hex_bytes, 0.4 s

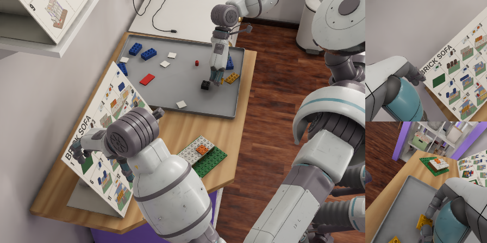R 148 1135 1225, 0 100 0, -31 0 -95, 7, tips 24 37 133, 27 74 135, 9 54 84. L -189 880 630, 0 100 0, 87 0 -49, 119, tips 21 14 152, 30 -130 154, 6 -130 154. Base. Camera 1183, 0 75 66, 100 -1 0

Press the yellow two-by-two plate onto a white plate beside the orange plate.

8038297ED8007FF872F4F800800800800800800800800800800800800800800800000800800800800800800800800800800800800
